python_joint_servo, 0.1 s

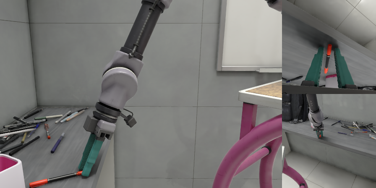R joints -53 63 11 92 -13 2 -11, 545 531 17, 9 41 -91, -98 21 0, 24. Camera 8 790 350, 75 -63 -23, -64 -77 0
arm.servo_j([-0.918, 1.092, 0.186, 1.614, -0.218, 0.043, -0.190])
arm.gripper.move(0.024)

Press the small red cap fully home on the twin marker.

arm.servo_j([-0.902, 1.086, 0.207, 1.608, -0.266, 0.078, -0.242])
